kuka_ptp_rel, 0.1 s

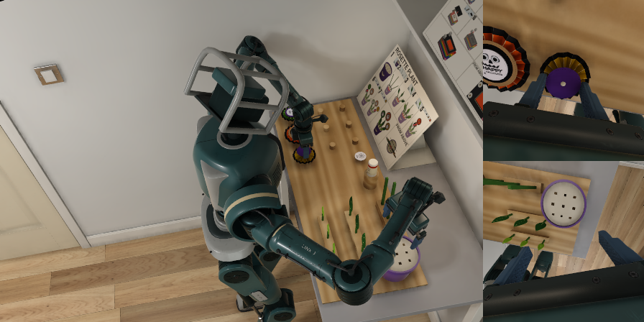R joints 103 56 -95 102 104 -92 24, 449 -257 301, -5 10 -99, 36 -92 -11, 110. L joints 81 74 -117 129 63 -65 61, 293 295 77, 0 1 -100, -1 -100 -1, 55. Torso joints 469. Base. Camera 5 -1004 1609, 2 65 -76, 98 -15 -10

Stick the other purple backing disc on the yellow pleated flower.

L: PTP_REL {A1 -0.35, A2 -0.22, A3 -0.12, A4 -0.27, A5 -0.33, A6 0.33, A7 0.14}
L: GRIP(53.1)
